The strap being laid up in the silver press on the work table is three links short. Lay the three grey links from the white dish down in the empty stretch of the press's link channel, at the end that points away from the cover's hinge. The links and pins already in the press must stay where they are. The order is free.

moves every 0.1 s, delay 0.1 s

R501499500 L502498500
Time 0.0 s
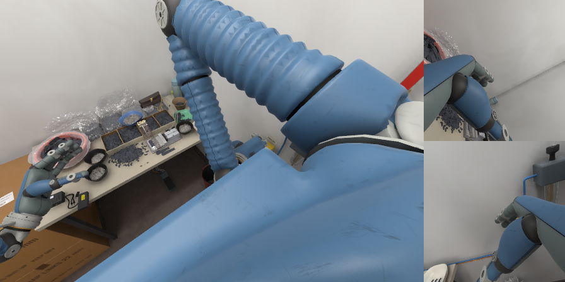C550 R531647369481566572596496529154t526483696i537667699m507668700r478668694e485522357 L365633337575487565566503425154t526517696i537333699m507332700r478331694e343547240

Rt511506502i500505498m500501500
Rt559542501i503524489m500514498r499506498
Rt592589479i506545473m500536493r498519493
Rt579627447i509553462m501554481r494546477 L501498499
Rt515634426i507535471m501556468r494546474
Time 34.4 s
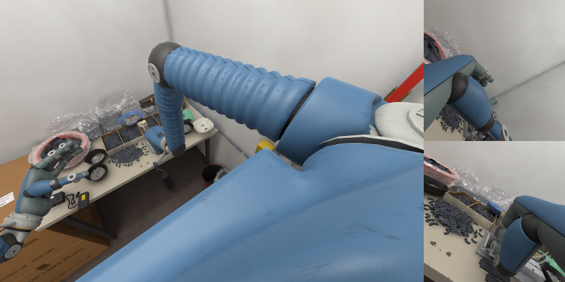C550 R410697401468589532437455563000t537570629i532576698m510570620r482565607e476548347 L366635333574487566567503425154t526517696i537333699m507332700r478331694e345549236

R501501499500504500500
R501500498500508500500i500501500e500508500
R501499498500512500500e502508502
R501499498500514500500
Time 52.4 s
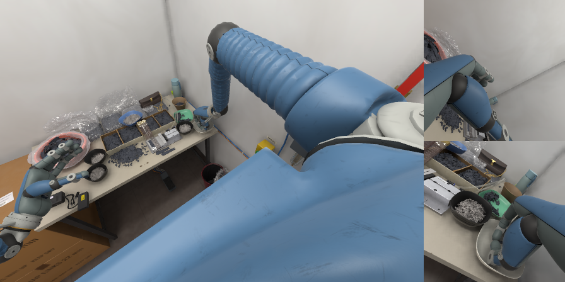C550 R482704450494600507440491579000t530562676i533589679m511569609r482565597e511543374 L365633336576487564565503424154t526517696i537333699m507332700r478331694e341547240

Rm500501497r500502497
hold
R501497498
R501493498
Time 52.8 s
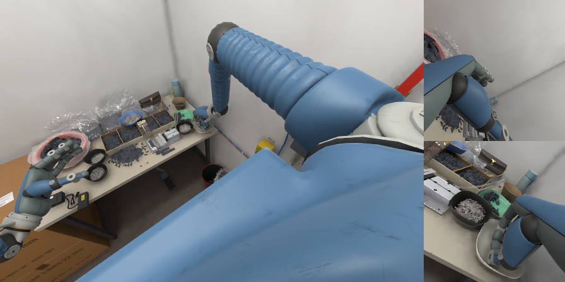C550 R482704450495600506440492579000t530562676i533589679m511570605r482568593e511543374 L365633336576487564565503424154t526517696i537333699m507332700r478331694e341547240

R501487498
R501480498
R501473498
R500468498
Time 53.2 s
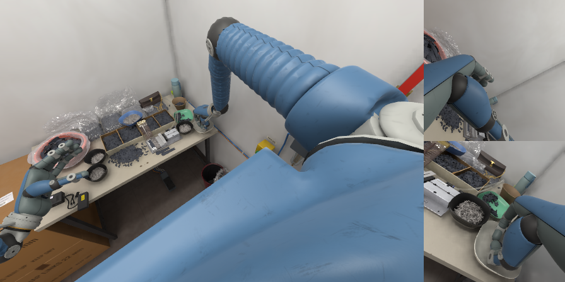C550 R483700450495600507440491579000t530562676i533589679m511570605r482568593e511541374 L365633336576487564565503424154t526517696i537333699m507332700r478331694e341547239

R500468498
R500472498
R500480498
hold
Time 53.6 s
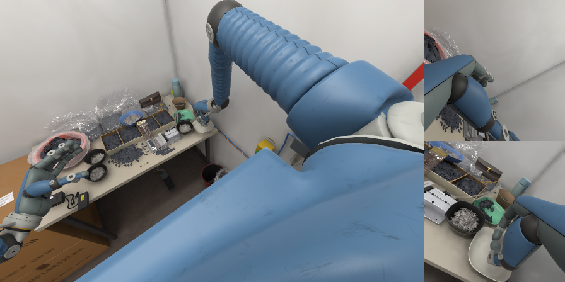C550 R483690450495600507440491579000t530562676i533589679m511570605r482568593e512530373 L365633336576487564565503424154t526517696i537333699m507332700r478331694e341547239

R500495499
hold
hold
hold
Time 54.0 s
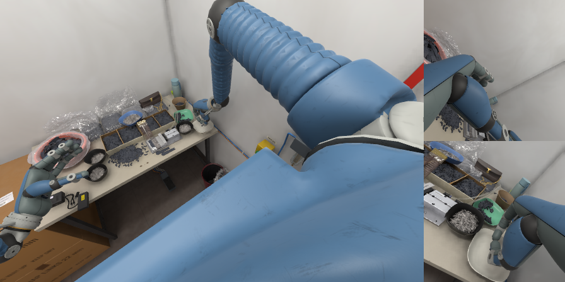C550 R483690450495600506440492579000t530562676i533589679m511570605r482568593e512529373 L365633336576487564565503424154t526517696i537333699m507332700r478331694e341547239

R494493494e493502497
R487488489
R476483482i500497499m500501500
R469481476t500503498m500501501r500500501
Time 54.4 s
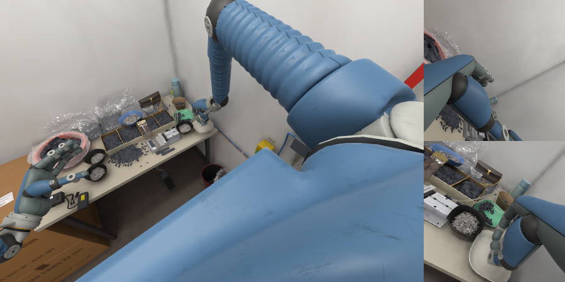C550 R480688448494600506440491579000t530562676i533589679m511570605r482568593e511528372 L365633336576487564565503424154t526517696i537333699m507332700r478331694e341547239

R461484470500498499500
R456490466500496499500m500500502r500499502
R453494465500495499500
R452497464499495500500
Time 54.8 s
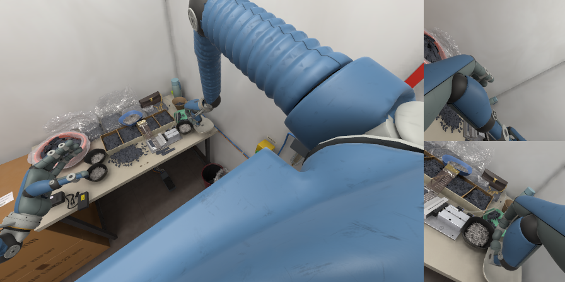C550 R467683439495600507438491578000t530562676i533590679m511571606r482567595e498522365 L365633336576487564565503424154t526517696i537333699m507332700r478331694e341547240

R452498463499495500500e466504477
R451499463499495500500e467504476 L501498499
R451499463500495500500
R452500464500495500500
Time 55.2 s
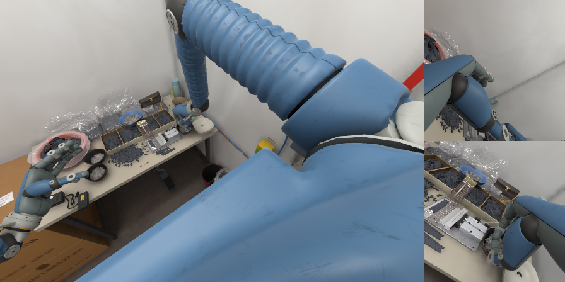C550 R451683428495600506434492575000t530562676i533590679m511571607r482567595e487522357 L365633336576487564565503424154t526517696i537333699m507332700r478331694e341547239

R454501465
R456502467500496500500m500500501r500500501
R459503469
R461505471t500502499
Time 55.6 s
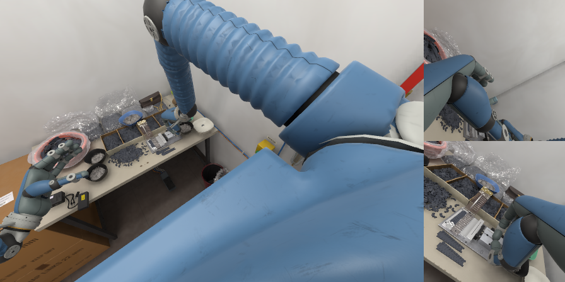C550 R436685416495600506429492570000t530562676i533590679m511571607r482567596e479524347 L366634332574487566567503425154t526517696i537333699m507332700r478331694e345548235

R464506472e484513486
R465507474e488514490
R468507475500500501500e491514493
R470507477e493514495
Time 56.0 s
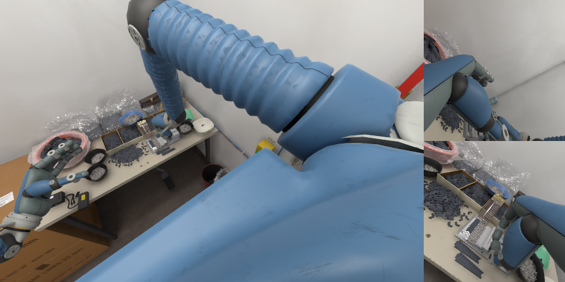C550 R426688409495600506429492570000t530562676i533589679m511571607r482567596e474525342 L366634332574487566567503425154t526517696i537333699m507332700r478331694e345548235

R475507480e497513499
R480504485e500512503
R488502490
R495501494
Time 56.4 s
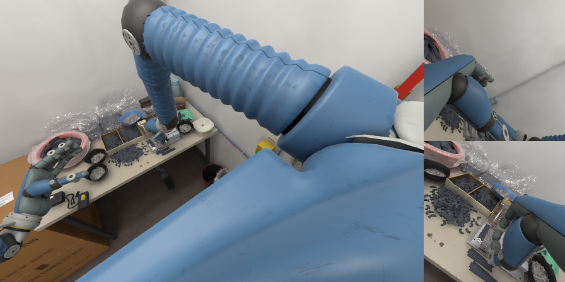C550 R418690403495600506429492570000t530562676i533589679m511571607r482567596e472527340 L366634333574487566567503425154t526517696i537333699m507332700r478331694e345548235

hold
hold
hold
hold
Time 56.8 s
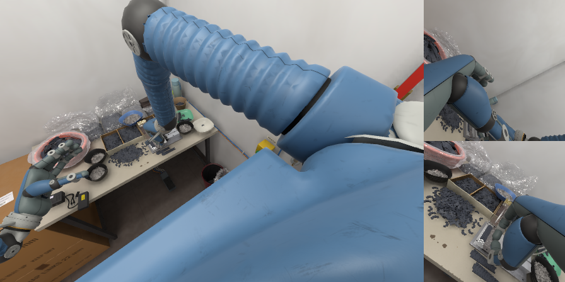C550 R417690402494600506429492570000t530562676i533589679m511571607r482567596e472528340 L366634333574487566567503425154t526517696i537333699m507332700r478331694e345548235

hold
R502498500
R502498501
hold
hold
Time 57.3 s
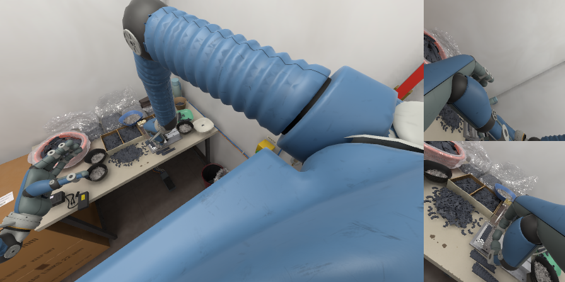C550 R417690402494600506429492570000t530562676i533589679m511571607r482567596e472527340 L366634333574487566567503425154t526517696i537333699m507332700r478331694e345548235

hold
R495505498i501496498
R488511497t500503499m500500499r500500499e499523504
R481518495m500500498r500501498e499529504
